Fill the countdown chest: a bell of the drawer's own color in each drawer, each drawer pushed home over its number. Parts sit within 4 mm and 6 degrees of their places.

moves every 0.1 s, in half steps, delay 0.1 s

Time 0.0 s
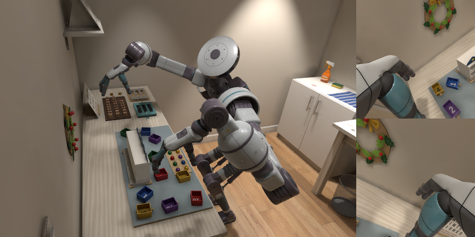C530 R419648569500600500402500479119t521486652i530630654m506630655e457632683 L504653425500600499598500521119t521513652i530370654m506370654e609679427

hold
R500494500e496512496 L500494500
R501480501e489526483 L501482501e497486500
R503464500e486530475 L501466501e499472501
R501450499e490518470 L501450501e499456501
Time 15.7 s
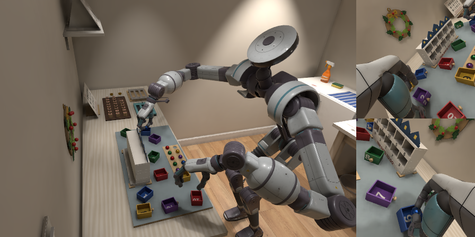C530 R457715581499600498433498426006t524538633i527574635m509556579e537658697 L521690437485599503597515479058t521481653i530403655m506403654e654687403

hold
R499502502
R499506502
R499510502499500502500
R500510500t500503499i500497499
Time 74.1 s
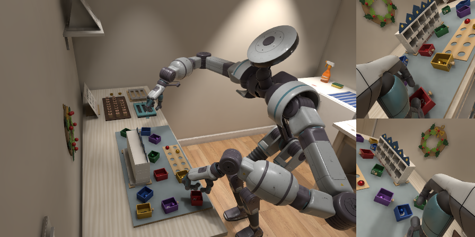C530 R469690595490599489434485426018t524532633i525585635m509555592e556641714 L529711449497600500598503479017t524468633i526416635m509445592e659682401

L468484624
L466498632
L466508632
L468514633
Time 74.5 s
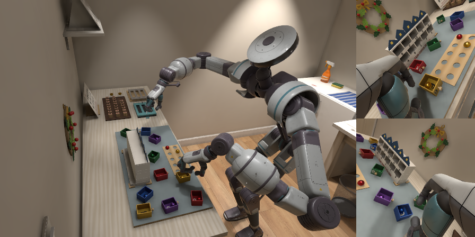C530 R469691595490599489434485426018t524532633i525585635m509555592e556641714 L524706472498600500598502480017t524468633i526416635m509445592e639695408

L468518633
L468520633
L468520633
L469518631
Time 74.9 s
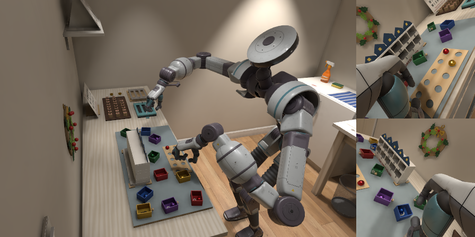C530 R469691595490599489434485426018t524532633i525585635m509555592e556641714 L518710495498600500598502480017t524468633i526416635m509445592e617708422

L470518627
L473518617
L478516594
L485514560
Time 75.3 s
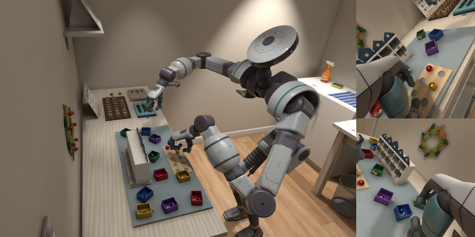C530 R469691595490599489434485426018t524532633i525585635m509555592e556641714 L511714523498600500598502480017t524468633i526416635m509445592e599717440

L493512529
L498508512501500503500
hold
hold
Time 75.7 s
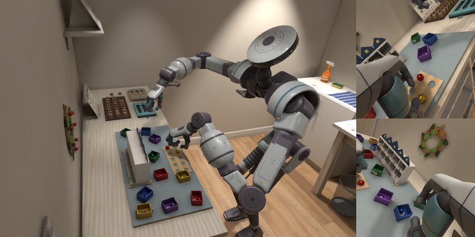C530 R469691595490599489434485426018t524532633i525585635m509555592e556641714 L509716532498600500598502480017t524468633i526416635m509445593e594720447

hold
L500508500
L501516498e508500494
L503530499e514504494
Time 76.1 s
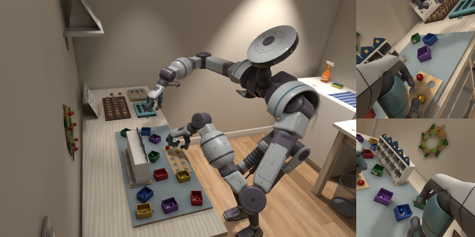C530 R469691595490599489434485426018t524532633i525585635m509555592e556641714 L509717532497600501598503480017t524468633i526416635m509445592e595720447

L501536498e520508496
L502534501501500498500e519510500
L500524500t500498500i500501501e513506500
L500514500t500495500i500504501
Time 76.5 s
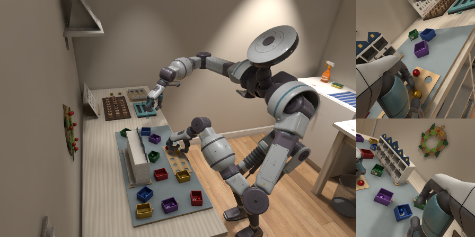C530 R469690595490599489434485426018t524532633i525585635m509555592e556641714 L509723532498600501598502480017t524468633i526416635m509445592e598721446

L500508500i500505500
Li500505500
Lt500498500i501505500
Li500505500
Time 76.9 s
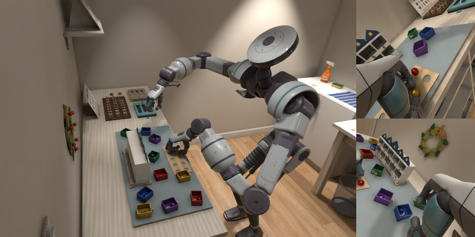C530 R469691595490599489434485426018t524532633i525585635m509555592e556641714 L509725532498600501598502480010t524464633i526421635m509445592e599722446

Lt500498500i501505500
Lt500497500i500501500
Lt500500499i500501499
Lt501499498i501503498m500500497
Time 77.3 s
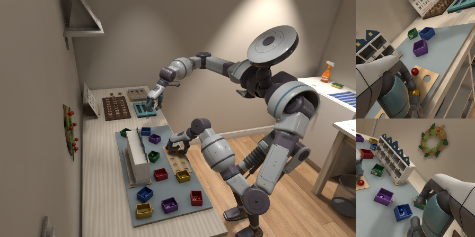C530 R469691595490599489434485426018t524532633i525585635m509555592e556641714 L509725532498600501598502480007t524462634i526424636m509445592e599722446

Lt501498498i501504498m500501496
Lt501496499i501505499
L501492498m500500496
L500478494t500496499m500500496
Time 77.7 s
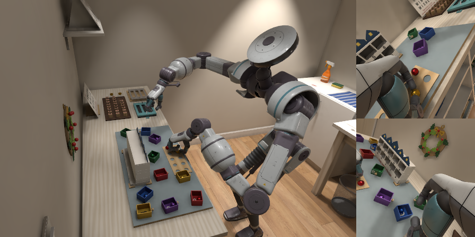C530 R469691595490599489434485426018t524532633i525585635m509555592e556641714 L509725532498600501598502480006t525462633i527426635m509446589e599722446

L497460478t500495499i500505498m500500496
L495446450m500500496
L491444417i501505498m500500496
L488454387
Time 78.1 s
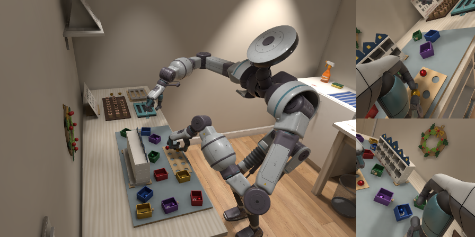C530 R469691595490599489434485426018t524532633i525585635m509555592e556641714 L508716525498600501598503480005t524462633i527426636m509446583e598719443

L487470370m500500497
L485482363e562454419
L485492363m500499498e566454425
L486496361
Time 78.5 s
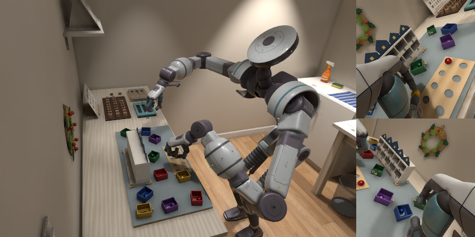C530 R469691595490599489434485426018t524532633i525585635m509555592e556641714 L506710500498600501598502480005t524462634i527426636m509446580e606711428

L486500361
L481500362499498502500
L476502364
L472502365
